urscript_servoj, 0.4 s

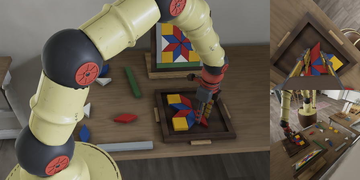R joints 57 28 35 81 0 36 78, 360 -508 44, 0 0 -100, -71 71 0, 38. Torso joints 237. Base. Camera -317 -177 870, 72 -6 -70, -8 -100 0
servoj([0.9959, 0.4850, 0.6038, 1.4197, 0.0001, 0.6235, 1.3592])
rq_move(181)
set_torso([0.237])
set_base([0.000, 0.000, 0.0000])

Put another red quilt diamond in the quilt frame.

servoj([0.9956, 0.4937, 0.6008, 1.4128, -0.0031, 0.6348, 1.3624])
rq_move(152)
